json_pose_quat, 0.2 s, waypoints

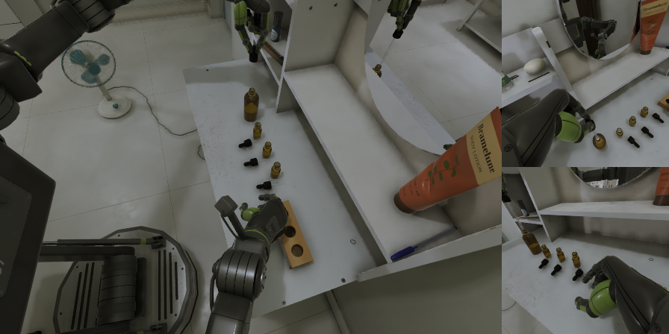R 500 55 55, -19 64 -74, 96 29 0, 17, tips 15 24 124, 15 69 125, 6 43 74, -10 40 66, -22 39 60. L 550 370 239, 2 -35 -94, -100 6 -5, 0, tips 16 -40 123, 17 -55 125, 7 -45 63, -10 -43 56, -22 -41 51. Base. Camera 428 -161 594, 13 50 -86, 98 -19 4
{"right": {"position": [0.500, 0.055, 0.055], "rotation": [0.286, -0.558, -0.749, -0.214], "gripper": 0.017, "thumb": [0.015, 0.024, 0.124], "index": [0.015, 0.069, 0.125], "middle": [0.006, 0.043, 0.074], "ring": [-0.010, 0.040, 0.066], "little": [-0.022, 0.039, 0.060]}, "left": {"position": [0.550, 0.370, 0.239], "rotation": [0.115, 0.670, -0.720, 0.139], "gripper": 0.000, "thumb": [0.016, -0.040, 0.123], "index": [0.017, -0.055, 0.125], "middle": [0.007, -0.045, 0.063], "ring": [-0.010, -0.043, 0.056], "little": [-0.022, -0.041, 0.051]}, "base": [0.000, 0.000, 0.000]}

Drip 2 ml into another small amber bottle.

{"right": {"position": [0.499, 0.055, 0.055], "little": [-0.021, 0.039, 0.060]}, "left": {"position": [0.551, 0.370, 0.229], "rotation": [0.111, 0.673, -0.718, 0.138], "thumb": [0.017, -0.052, 0.119], "index": [0.019, -0.043, 0.121], "ring": [-0.010, -0.042, 0.056], "little": [-0.021, -0.041, 0.051]}}
